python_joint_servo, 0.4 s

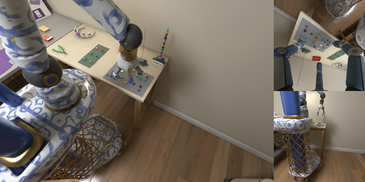R joints 15 4 -39 135 30 47 -172, 304 -185 999, 25 20 -95, -13 98 17, 89, tips 0 -54 147, 45 26 147, -45 26 147. Torso joints 562. Base. Camera -61 -405 1479, 50 21 -84, 47 -88 6
arm.servo_j([0.255, 0.078, -0.678, 2.358, 0.526, 0.812, -2.995])
arm.gripper.move(0.089)
arm.move_thumb(0.000, -0.054, 0.147)
arm.move_index(0.045, 0.026, 0.147)
arm.move_middle(-0.045, 0.026, 0.147)
torso.move(0.562)
base.move(0.000, 0.000, 0.000)

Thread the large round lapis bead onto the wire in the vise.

arm.servo_j([0.938, 0.107, 0.045, 2.375, 0.552, 0.743, -3.018])
arm.gripper.move(0.085)
arm.move_thumb(0.000, -0.051, 0.147)
arm.move_index(0.044, 0.025, 0.147)
arm.move_middle(-0.044, 0.025, 0.147)
